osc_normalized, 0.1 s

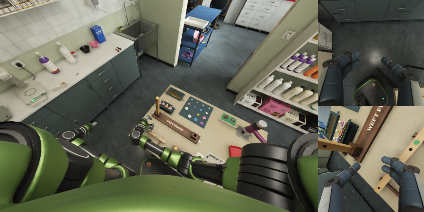R 429 83 122, 44 -36 -82, -90 -13 -43, 49, tips 0 -34 146, 12 32 146, -12 32 146. L 340 521 201, 33 37 -87, 76 -65 0, 48, tips 0 33 145, 12 -32 147, -12 -32 147. Base. Camera 100 5 955, 51 2 -86, 4 -100 0

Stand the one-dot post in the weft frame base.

[-0.031, 0.003, -0.016, 0.099, 0.016, -0.047, 0.23, 0.000, 0.000, 0.000, 0.000, 0.000, 0.000, 0.000, 0.000, 0.000, 0.000, 0.000, 0.000, 0.000, 0.000, 0.000, 0.24, 0.000, 0.000, 0.000, 0.000, 0.000, 0.000, 0.000, 0.000, 0.000, 0.000, 0.000, 0.000]
